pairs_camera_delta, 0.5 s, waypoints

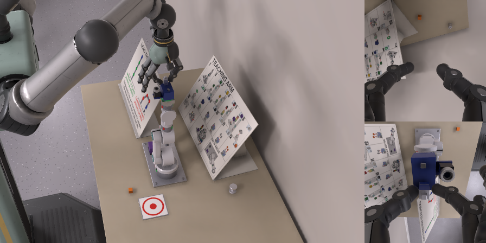R -55 -137 1512, 0 70 72, -95 23 -22, 17, tips 0 -18 144, 23 78 145, 0 16 147, -23 77 145. L -61 -394 1956, 49 70 52, 23 -68 69, 30, tips 0 25 145, 23 -101 131, 0 -23 146, -23 -102 129. Base. Camera 1432, 3 -71 -71

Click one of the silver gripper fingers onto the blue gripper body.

R: position x=+0 y=-3 z=-3 grip=+4 thumb thumb_x=+0 thumb_y=-2 thumb_z=+1 index index_x=+0 index_y=+22 index_z=-13 middle middle_x=+0 middle_y=+2 middle_z=+0 ring ring_x=+0 ring_y=+20 ring_z=-11 | L: position x=+0 y=+0 z=+1 grip=+1 thumb thumb_x=+0 thumb_y=+0 thumb_z=+0 index index_x=+0 index_y=-1 index_z=-2 middle middle_x=+0 middle_y=+0 middle_z=+0 ring ring_x=+0 ring_y=+0 ring_z=+0 | base forward=+0 left=+0 turn_left=+0.0
